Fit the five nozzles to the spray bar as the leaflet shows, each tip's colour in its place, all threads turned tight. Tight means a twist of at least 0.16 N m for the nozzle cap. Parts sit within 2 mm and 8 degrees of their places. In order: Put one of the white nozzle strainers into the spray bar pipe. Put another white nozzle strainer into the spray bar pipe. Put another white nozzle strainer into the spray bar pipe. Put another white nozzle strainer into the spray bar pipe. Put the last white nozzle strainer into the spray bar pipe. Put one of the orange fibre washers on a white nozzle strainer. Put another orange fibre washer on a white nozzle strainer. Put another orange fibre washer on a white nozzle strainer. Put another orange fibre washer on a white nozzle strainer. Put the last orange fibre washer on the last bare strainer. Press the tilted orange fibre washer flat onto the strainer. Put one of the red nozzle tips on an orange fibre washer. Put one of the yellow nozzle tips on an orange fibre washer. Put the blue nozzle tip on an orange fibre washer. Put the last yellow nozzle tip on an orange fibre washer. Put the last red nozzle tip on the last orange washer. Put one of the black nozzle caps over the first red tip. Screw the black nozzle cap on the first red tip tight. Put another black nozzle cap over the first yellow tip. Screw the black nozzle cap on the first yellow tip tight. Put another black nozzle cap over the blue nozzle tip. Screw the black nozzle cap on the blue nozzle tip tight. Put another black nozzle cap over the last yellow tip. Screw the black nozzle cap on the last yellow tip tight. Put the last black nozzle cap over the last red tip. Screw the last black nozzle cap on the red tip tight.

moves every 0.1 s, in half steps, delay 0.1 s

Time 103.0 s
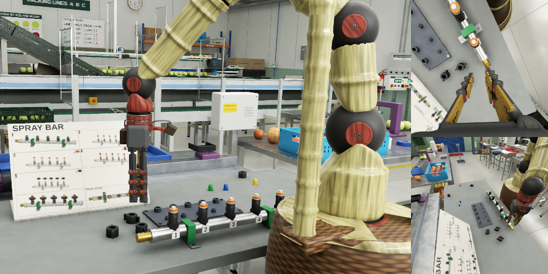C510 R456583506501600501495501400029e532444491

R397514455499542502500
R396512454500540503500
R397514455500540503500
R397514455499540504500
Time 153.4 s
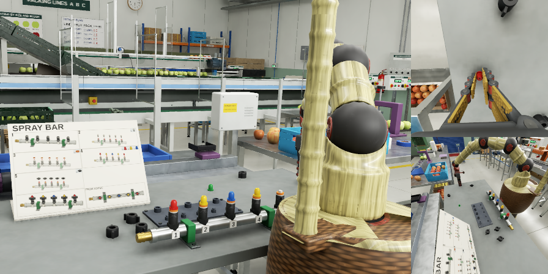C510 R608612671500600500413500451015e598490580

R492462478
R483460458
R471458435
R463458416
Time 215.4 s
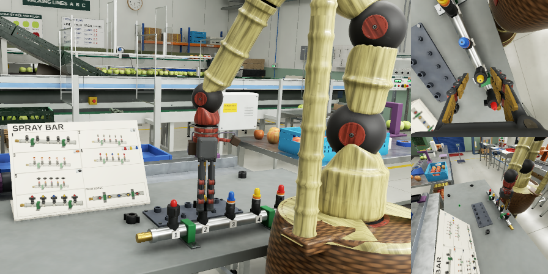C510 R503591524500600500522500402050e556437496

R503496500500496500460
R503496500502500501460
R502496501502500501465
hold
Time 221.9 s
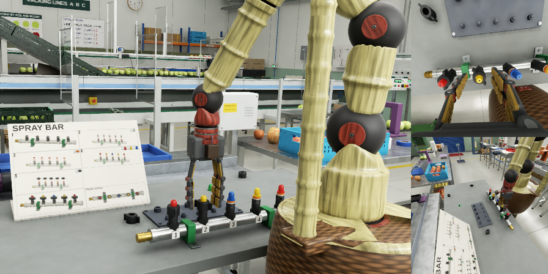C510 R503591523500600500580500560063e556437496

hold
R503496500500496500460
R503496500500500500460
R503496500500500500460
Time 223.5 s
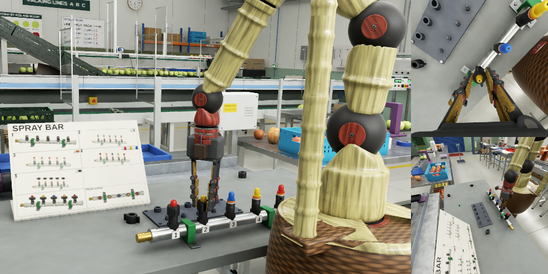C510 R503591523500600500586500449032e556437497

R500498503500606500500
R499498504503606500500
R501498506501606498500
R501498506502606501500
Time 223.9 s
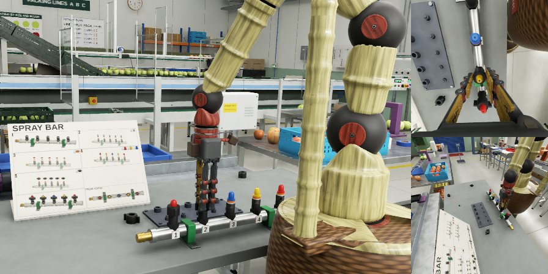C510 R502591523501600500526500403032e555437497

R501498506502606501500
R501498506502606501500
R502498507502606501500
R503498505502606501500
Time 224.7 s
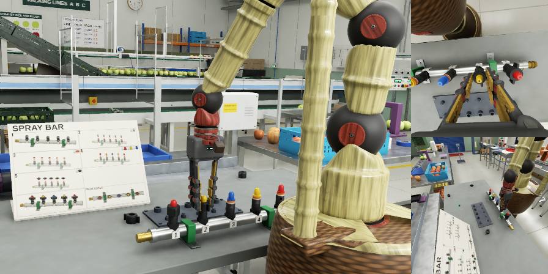C510 R503592524500600499404500473032e556437497

R504498501503574500500
R504498501503554500500
R503498500500538500500
R504498501500520500500
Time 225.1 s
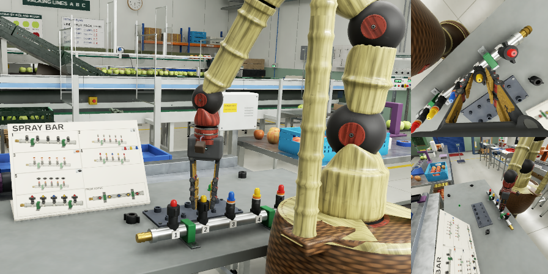C510 R503592524500600500402500520033e556437497

R503498503
hold
R504498501502504501500
hold
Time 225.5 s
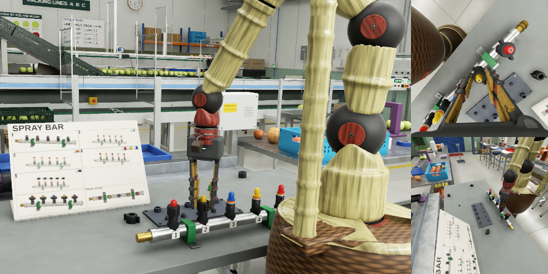C510 R503592524500600499403500525033e556437497

hold
R504498501501502498510
hold
hold
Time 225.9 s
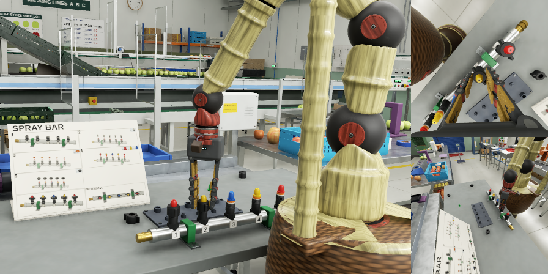C510 R503592524500600499403501525033e556437497

R504498501502504501500
hold
hold
R501496498500500500500
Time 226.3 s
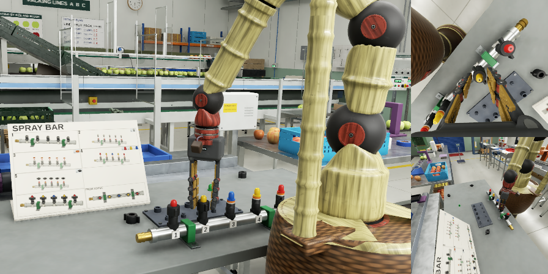C510 R503592524500600500404500526043e556437497

R501496498
hold
hold
R503486500
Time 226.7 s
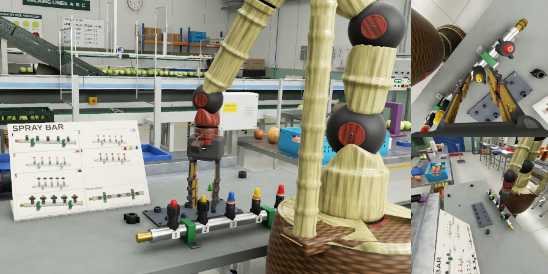C510 R503592524500600500404500526043e556437497

R503476500
R503466500
R503462500500498500505
R495450503500484500500
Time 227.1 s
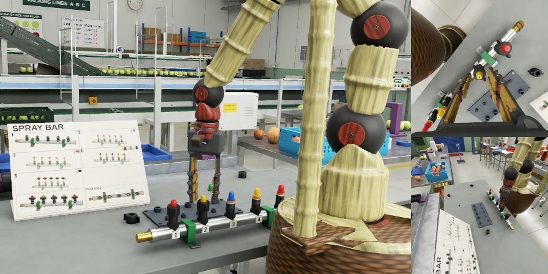C510 R503586524500600500403500526043e560435494

R480442509500468500500
R455452520500450500500
R431472531498436499500
R414498539498430499500
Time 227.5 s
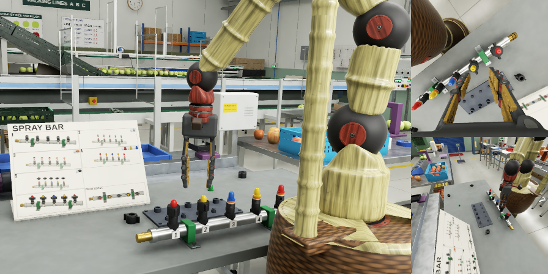C510 R494577528500600500400500492048e559434495

R409514542500430500500
R413526540502430501500
R416532540502428501500
R418536537500428503500
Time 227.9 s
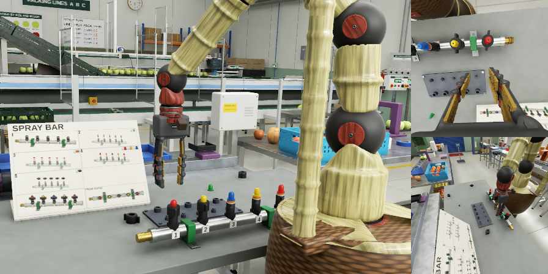C510 R474582537501600500418501443048e542441503

R418540537500428503500
R418544537500428503500
R423546535500430503500
R440542529502444504500
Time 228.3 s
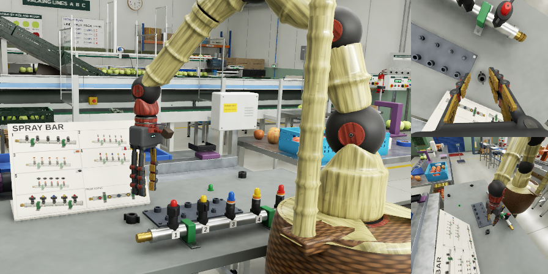C510 R456592545502600499458500409048e526453511

R461538520502460504500
R482532509500478503500
R497528500
R501520498
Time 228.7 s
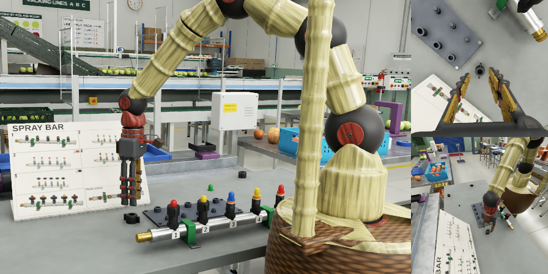C510 R451599548501600499476499403048e520459514

R503512497
R503504500502500501500
hold
hold
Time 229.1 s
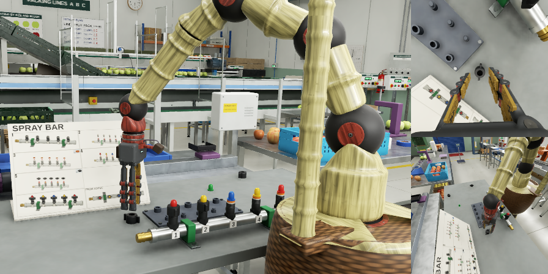C510 R451602548500600500476500403048e519460514

hold
R500510500
R500526500500498500500
R500542500
R503544500500498500460
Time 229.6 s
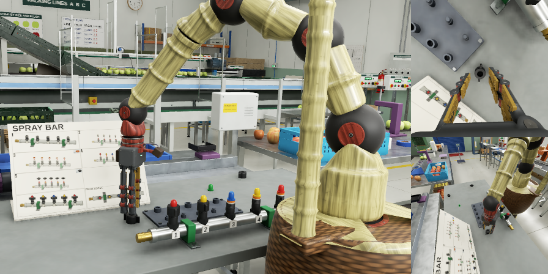C510 R450607548501600500477500403048e516463516

R504532498502500501460
R503512500500500503460
hold
R503496500
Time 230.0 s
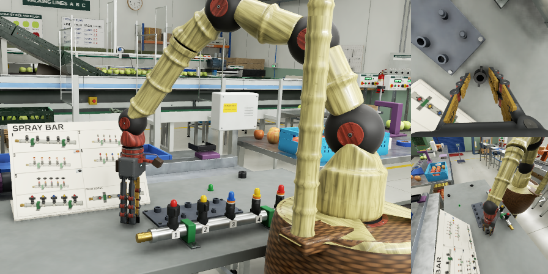C510 R450612548500600500477500403046e515466517

R501496498500500500460
R501498498500500500460
hold
hold
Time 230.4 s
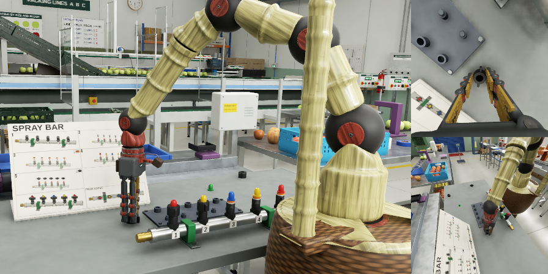C510 R450612548500600500477500403032e515466517

R503486500
R504472498500498500500
R508450499500484500500
R519438495500466500500
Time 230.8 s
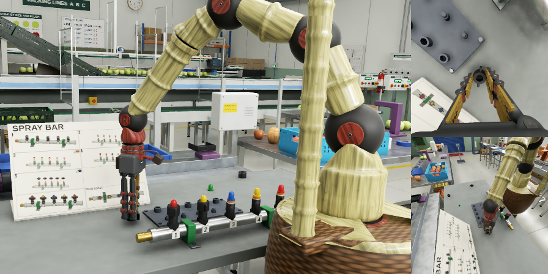C510 R450607548500600500482500402032e517463516

R540424492500446500500
R561422485500432500500
R576426482500424500500
R586434480500422497500
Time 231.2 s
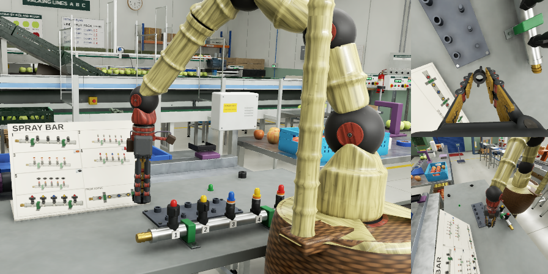C510 R462592545499600500528501404032e530450510

R590442481500422497500
R593448478500422497500
R596454477500422497500
R599458477500422497500
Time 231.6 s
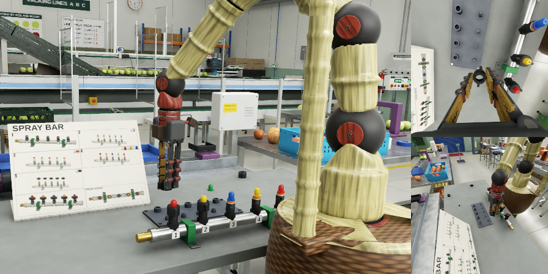C510 R481581541499600500576501435032e547439503

R599460477500422497500
R601462477500422497500
R601466477500422497500
R603470475500422497500
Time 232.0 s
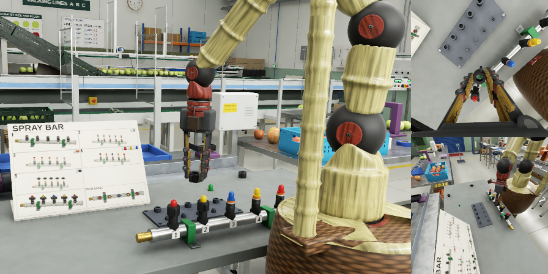C510 R502574536499600500599501487032e565432495

R603474475500422497500
R599482477500424497500
R579498482500438497500
R557514487500454497500
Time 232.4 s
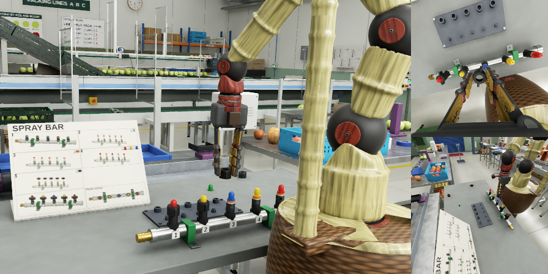C510 R521571531499600500592501539032e581429485

R531522494500476497500
R511522499
R503516500498498499500
R504508498
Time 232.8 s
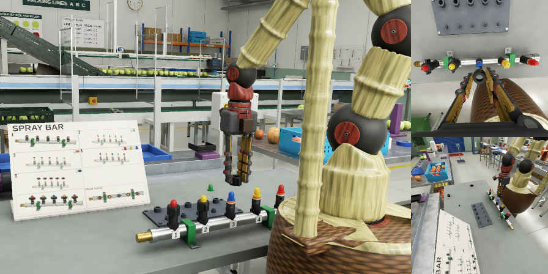C510 R524576531500600500587500549032e579430487

R504502498
R504498498
hold
hold
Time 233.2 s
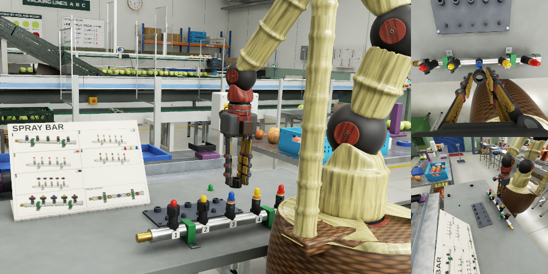C510 R525576531500600499587500549032e579430487

hold
hold
R499502504
R496508512502500501500
R495512516
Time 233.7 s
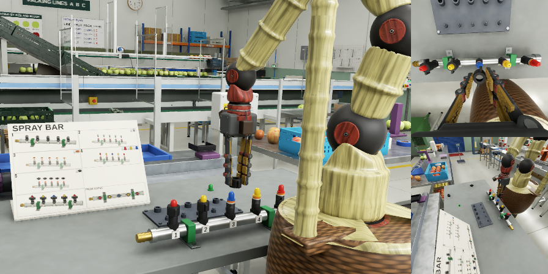C510 R524577531500600499587500549032e577430488

R493512515
R497510510
R499510504
R502508501
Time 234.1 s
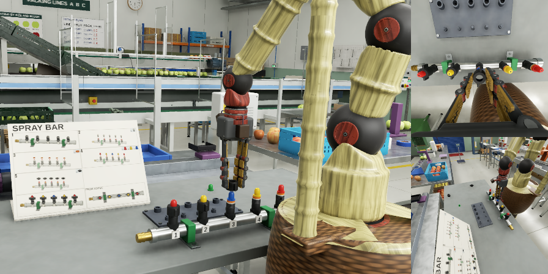C510 R522580534500600500587500549032e574431491

R504510498
R504518498
R503524500
R502520501
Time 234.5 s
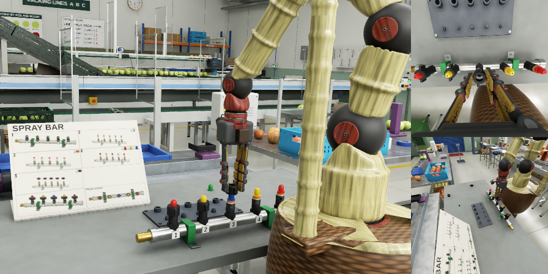C510 R522584534500600500587500549032e571433494

R503514500
R503512500
R503514500
R501514498
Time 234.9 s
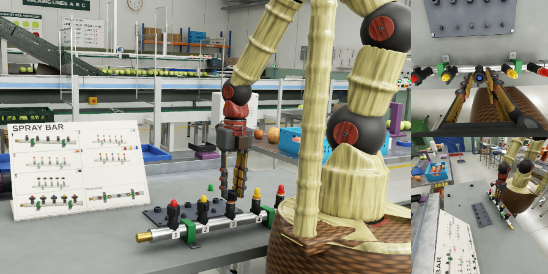C510 R522588535500600500587500549032e569434496

R501512498
R503506500
hold
hold
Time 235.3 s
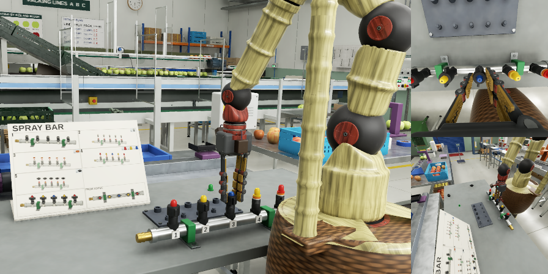C510 R522590535500600500587500549032e567435497

R503502500500544500500
R503502500500590500500
R503502500500608500500
R501502498500608500500
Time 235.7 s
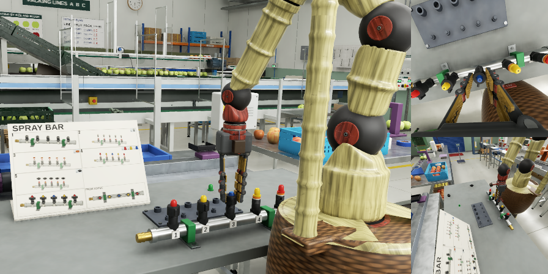C510 R522590535500600500599500510032e567435497

R501502498500610500500
R501502498502610501500
R500502500502610501500
R500502500500608500500
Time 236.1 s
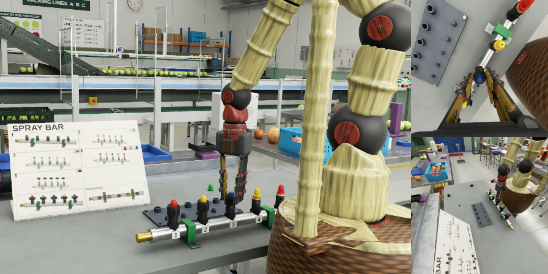C510 R522590535500600500577500436032e567435497

R500502500499608502500
R500502500500610503500
R500502500502610501500
R499502502502610501500
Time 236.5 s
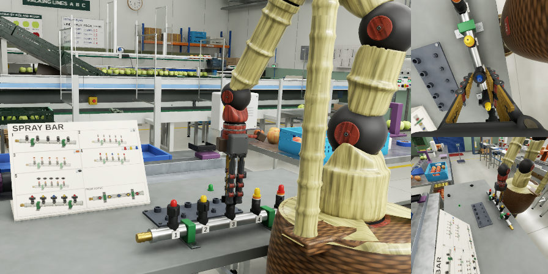C510 R522590534500600500508500400032e567435497

R500502503502610501500
R500502503502610501500
R500502503502610501500
R500502503502610501500
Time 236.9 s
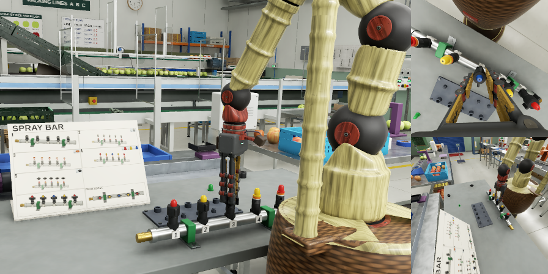C510 R522590534501600499435500424032e566435498

R500502503502608501500
R500502503502608501500
R500502503502610501500
R502502504503610500500
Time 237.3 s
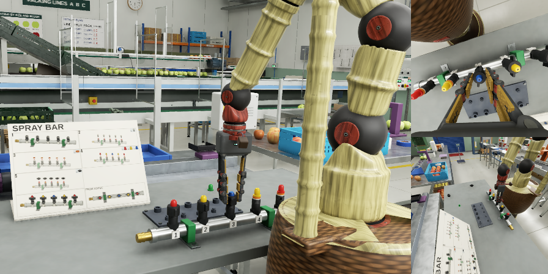C510 R522590534500600499400500494032e567435498

R503502503503610500500
R503502503503608500500
R503502503502608501500
R503502503502610501500
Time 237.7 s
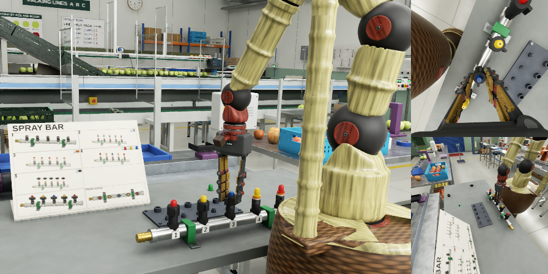C510 R522590534500600499426501567032e567435498

R503502503503610500500
R503502503501610498500
R503502503501610498500
R504502501503604500500
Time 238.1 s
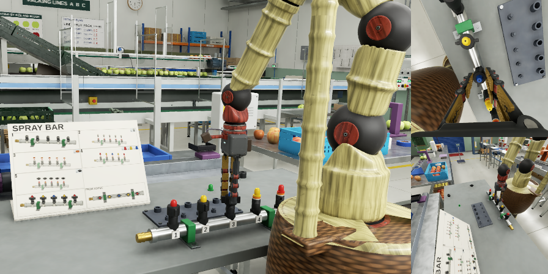C510 R522590534500600499496501600032e567435498

R504502501502580501500
R504502501500552500531
R504502501501526498500
hold
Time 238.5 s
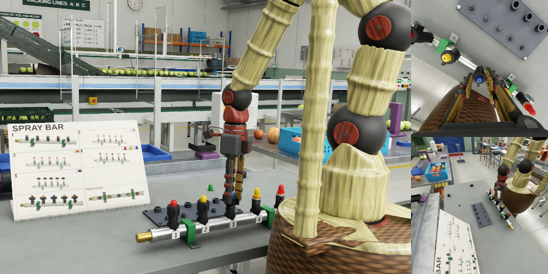C510 R522590534500600499546501589032e567435498

hold
hold
R503498500
hold
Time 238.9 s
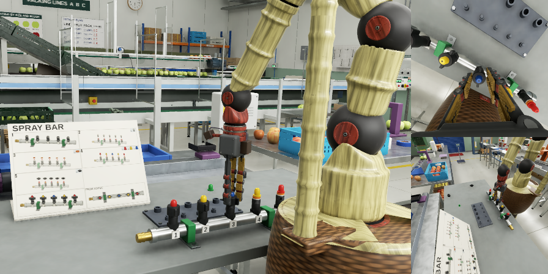C510 R522591535500600500547500588045e566435498

hold
hold
hold
R503498500500492500500
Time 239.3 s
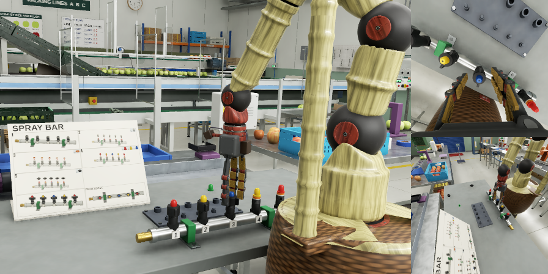C510 R522591535500600500547500588063e567435498

R503498500500454500500
R501498498499412502500
R501496498499392502500
R503496500500388500500
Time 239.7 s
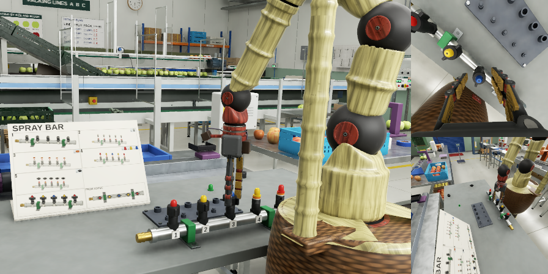C510 R522591535500600500506500600063e567435498

R503496500500388500500
R503498500500388500500
R503498500500388500500
R504498498500386500500
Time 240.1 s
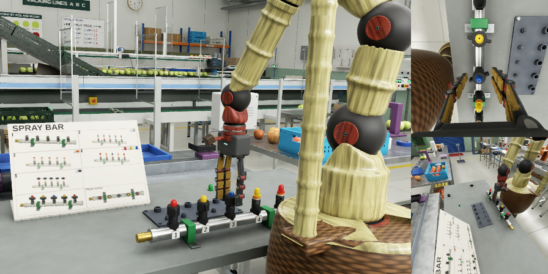C510 R522591535500600500430500572063e566435498

R504496501499386502500
R504496501499388502500
R503498500500388500500
R503498500500388500500
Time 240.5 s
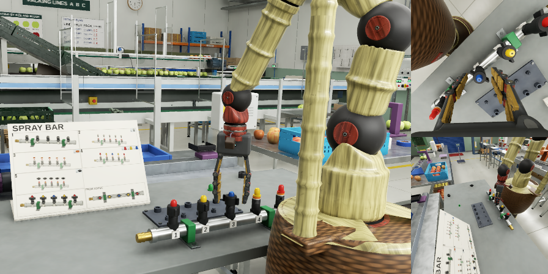C510 R522591535500600500400500497063e567435498

R502498501500388500500
R502496501500388500500
R501498498500386500500
R501498498500388500500
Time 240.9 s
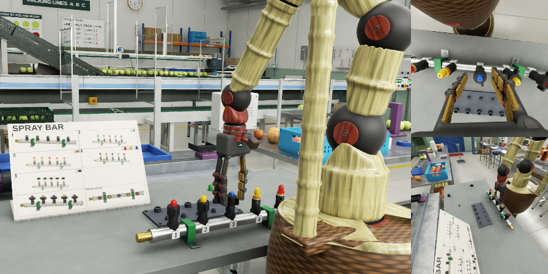C510 R522591535500600500435500424063e566435498

R503498500500388500500
R503496500500388500500
R503496500500388500500
R503496500500388500500
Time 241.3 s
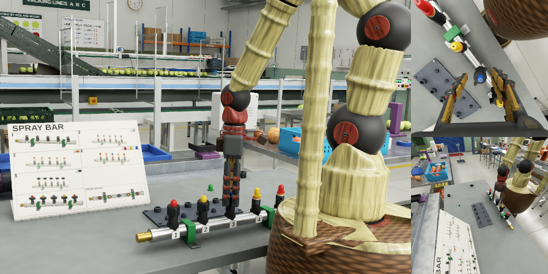C510 R522591535501600500513500401063e566435498

R501498498500386500500
R501498498499386502500
R503498500499388502500
R503496500500388500500
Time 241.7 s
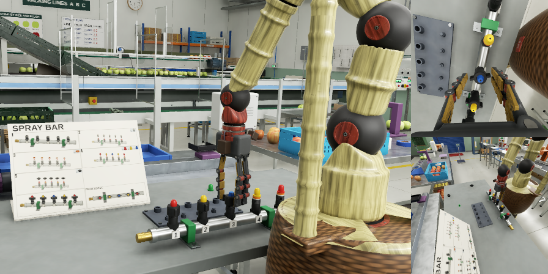C510 R522591535500600500582500443063e566435498

R503496497502388501500
R503496497502388501460
R504498498500388500460
R503498500500394500460
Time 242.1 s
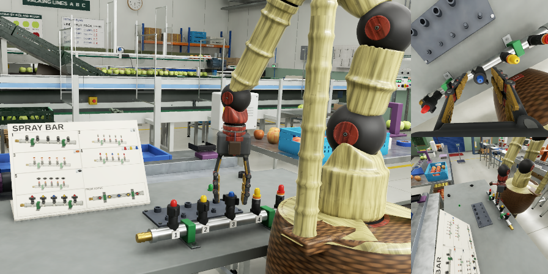C510 R522591535500600501597500522063e566435498

R502498501500434500500
R503496500500476500460
R504496498500496500460
R504496498500500500460
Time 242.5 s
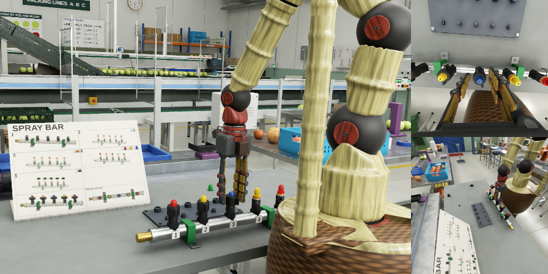C510 R522591535500600500581500559039e566435498

R503498500500502500465
hold
hold
R503498500500544500500
